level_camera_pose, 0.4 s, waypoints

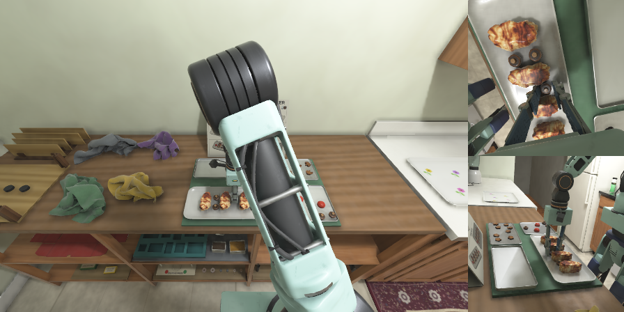R 3 647 453, 0 100 0, 0 0 100, 31. Base. Camera 1569, 0 68 73, 100 0 0
R501662363500600500500500600031 B500500500

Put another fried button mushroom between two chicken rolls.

R501658363500600500500500600040
